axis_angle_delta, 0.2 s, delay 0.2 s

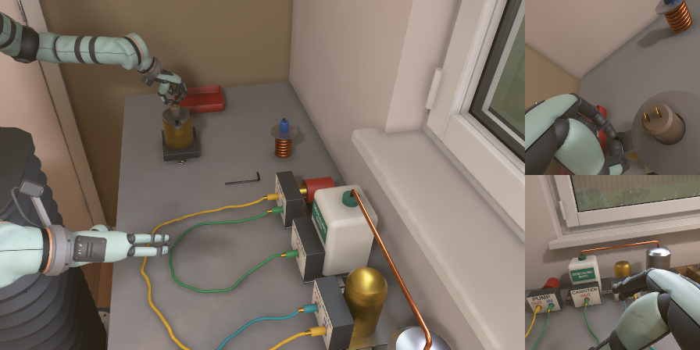R 382 -240 245, 36 70 -62, 89 -45 2, 81, tips 13 -10 103, 18 89 104, 3 90 105. L 459 396 112, -1 -1 -100, -90 -43 1, 0, tips 15 -31 89, 15 -48 92, 5 -38 53. Base. Camera 473 -740 751, 16 76 -63, 98 -20 1

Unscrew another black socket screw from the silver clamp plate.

right position: 0.1 -0.1 -0.1
left position: 0.0 -0.3 0.0; rotation: 0.02 -0.02 1.00 35.3; thumb: 0.0 -0.1 0.0; index: 0.0 -0.1 0.0; middle: 0.0 0.0 0.0
base: 0.0 0.0 0.0
